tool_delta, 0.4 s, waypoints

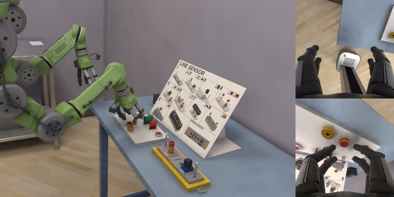R -36 548 1126, 26 89 37, -81 0 58, 43, tips 18 -30 147, 18 30 146, -18 29 146, -18 -29 146. L -261 492 1346, 21 98 -4, 57 -15 -81, 126, tips 18 74 147, 18 -74 147, -18 -74 147, -18 74 147. Base. Camera 598, 2 38 93, 100 -6 0

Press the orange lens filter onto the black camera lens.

R506500512501499501500t500500500i500500500m500500500r500500500 L500501500500500500500 B500500500
